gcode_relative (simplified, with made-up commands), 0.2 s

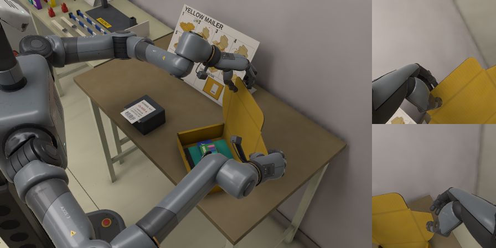R 669 -271 1053, 21 73 -65, 96 -27 1, 27, tips 17 25 124, 25 69 125, 6 68 125, -15 69 121. L 688 -46 1125, 31 -4 -95, -94 13 -31, 27, tips 17 -25 124, 25 -68 124, 6 -69 125, -15 -69 121. Base. Camera 278 -810 1833, 20 67 -72, 96 -29 0

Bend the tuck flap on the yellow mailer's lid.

T1 G91 G1 X0.0 Y0.0 Z0.0 A0.0 B0.0 C0.0 S27.2
T2 G91 G1 X0.3 Y-0.5 Z0.3 A0.0 B0.0 C0.5 S26.7
